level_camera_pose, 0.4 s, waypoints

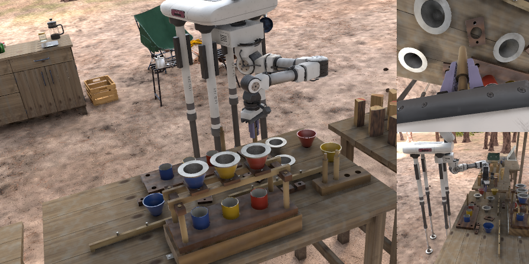R 137 827 1585, 0 100 0, -65 0 -76, 19. Base. Camera 1010, -5 45 89, 99 12 0
R534707646500600500435500424019 B500500500

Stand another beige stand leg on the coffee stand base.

R514712654500600500436499423010
